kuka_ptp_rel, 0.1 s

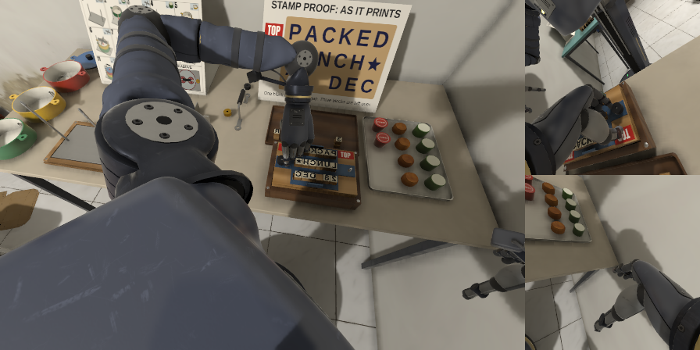R joints 52 45 -59 133 36 -98 69, 458 -147 110, 0 0 -100, 100 0 0, 96, tips 15 -12 123, 21 106 124, 4 106 125, -13 107 122, -28 104 102. L joints 66 79 -78 116 118 -83 -95, 330 301 78, 0 0 -100, 59 81 0, 24, tips 15 -22 124, 14 -78 126, 7 -43 74, -10 -40 66, -21 -39 60. Torso joints 633. Base. Head 56 60. Camera 88 55 548, 28 41 -87, 83 -56 0

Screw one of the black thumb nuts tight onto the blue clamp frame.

L: PTP_REL {A1 -0.15, A2 0.33, A3 -0.02, A4 0.40, A5 -0.03, A6 0.18, A7 -0.01}
L: GRIP(20.5)
L: SET_index({index_x 0.2, index_y 1.2, index_z -0.4})
